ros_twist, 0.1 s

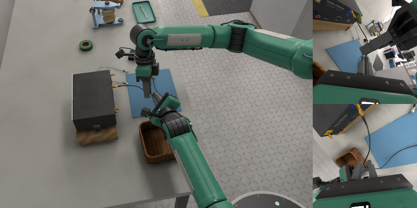R 556 -458 130, -1 34 -94, -25 -91 -33, 20. L 528 -456 109, 22 -93 -31, -62 -38 69, 1. Camera 593 180 907, -6 -60 -80, -99 11 0

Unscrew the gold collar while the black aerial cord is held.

right_twist: {linear: {x: 0.002, y: -0.010, z: 0.026}, angular: {x: 0.00, y: 0.00, z: 0.00}}
right_gripper: {position: 0.020}
left_twist: {linear: {x: 0.000, y: 0.000, z: 0.000}, angular: {x: 0.00, y: 0.00, z: 0.00}}
left_gripper: {position: 0.000}
